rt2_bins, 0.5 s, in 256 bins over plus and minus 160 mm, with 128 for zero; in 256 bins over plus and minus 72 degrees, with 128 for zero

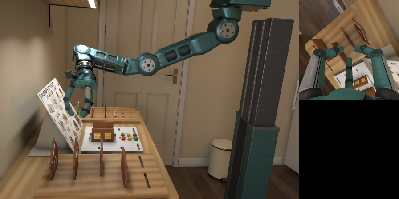R 606 231 229, 3 36 -93, 60 -76 -27, 33, tips 0 -25 152, 22 13 153, -21 12 152. Base. Camera 350 1161 513, 1 -97 -22, -100 -3 7

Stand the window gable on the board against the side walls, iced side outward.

0 126 140 132 130 126 133 198 128 128 128 128 128 128 128 128 128 128 128 128
